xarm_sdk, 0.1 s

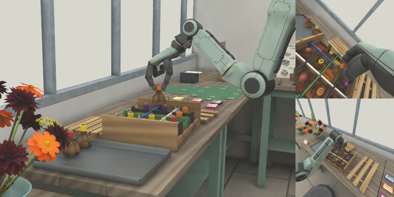R 463 -313 192, 1 0 -100, 95 -32 1, 15, tips 19 39 148, 31 73 150, 8 72 150, -14 52 67. Base. Camera 776 1284 467, -16 -97 -20, -99 16 1
arm.set_servo_cartesian([463.1, -313.0, 192.0, 179.6, -0.3, 71.2])
arm.set_gripper_position(109)
arm.move_thumb(18.8, 38.7, 148.4)
arm.move_index(31.1, 72.8, 149.8)
arm.move_middle(7.8, 72.2, 149.7)
arm.move_ring(-13.5, 51.9, 67.3)
base.move(0.0, 0.0, 0.0)

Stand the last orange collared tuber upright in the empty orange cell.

arm.set_servo_cartesian([462.1, -313.5, 181.9, 179.7, 0.0, 71.1])
arm.set_gripper_position(1)
arm.move_thumb(19.9, 49.4, 145.3)
arm.move_index(29.9, 66.1, 148.1)
arm.move_middle(7.6, 67.5, 147.9)
arm.move_ring(-14.2, 52.0, 67.9)
base.move(-0.1, 0.0, 0.0)
